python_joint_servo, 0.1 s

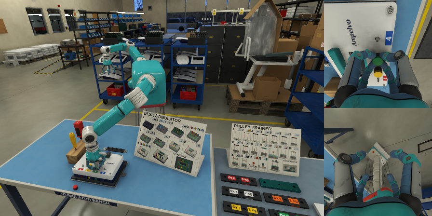R joints 110 93 -93 119 -66 89 45, 359 -360 322, -1 0 -100, -100 -1 1, 72, tips 0 -43 123, 43 0 123, 0 43 123, -43 0 123. L joints 47 97 -80 77 -68 59 98, 345 672 81, 2 -1 -100, -39 92 -2, 15, tips 0 14 120, 15 0 120, 0 -14 120, -14 0 120. Torso joints 554. Base. Camera 82 1439 800, -12 -88 -45, -99 15 -2
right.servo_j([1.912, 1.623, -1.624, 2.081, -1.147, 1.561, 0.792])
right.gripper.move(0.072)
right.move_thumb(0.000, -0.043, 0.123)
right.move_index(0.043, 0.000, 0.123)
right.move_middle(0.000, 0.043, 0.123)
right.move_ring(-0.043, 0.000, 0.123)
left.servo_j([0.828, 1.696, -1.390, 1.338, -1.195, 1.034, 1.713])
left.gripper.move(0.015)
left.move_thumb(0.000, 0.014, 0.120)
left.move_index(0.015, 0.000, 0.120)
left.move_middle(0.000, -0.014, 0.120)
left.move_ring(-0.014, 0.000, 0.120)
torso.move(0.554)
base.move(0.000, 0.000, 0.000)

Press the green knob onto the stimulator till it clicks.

right.servo_j([1.912, 1.622, -1.624, 2.080, -1.147, 1.561, 0.792])
left.servo_j([0.827, 1.694, -1.390, 1.335, -1.193, 1.034, 1.711])
left.gripper.move(0.000)
left.move_thumb(0.000, -0.004, 0.108)
left.move_index(-0.011, 0.000, 0.101)
left.move_middle(0.000, 0.012, 0.101)
left.move_ring(0.012, 0.000, 0.101)
